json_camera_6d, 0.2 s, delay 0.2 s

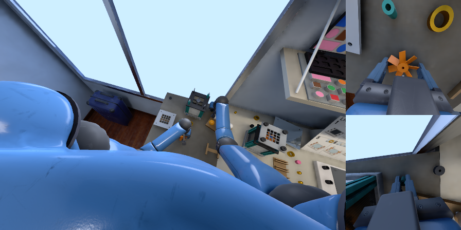R 335 -47 964, 8 18 98, 96 23 -12, 15. L 73 157 882, 0 45 89, 98 20 -10, 80. Base. Camera 871, 0 -45 -89
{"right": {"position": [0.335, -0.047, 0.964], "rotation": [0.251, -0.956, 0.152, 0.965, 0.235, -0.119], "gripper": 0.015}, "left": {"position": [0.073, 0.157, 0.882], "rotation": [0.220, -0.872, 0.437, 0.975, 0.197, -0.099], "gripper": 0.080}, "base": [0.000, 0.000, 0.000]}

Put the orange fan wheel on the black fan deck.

{"right": {"position": [0.334, -0.058, 0.942], "rotation": [0.251, -0.956, 0.151, 0.965, 0.235, -0.119], "gripper": 0.000}, "left": {"position": [0.073, 0.145, 0.859], "rotation": [0.220, -0.872, 0.437, 0.975, 0.197, -0.099], "gripper": 0.075}, "base": [0.000, 0.000, 0.000]}
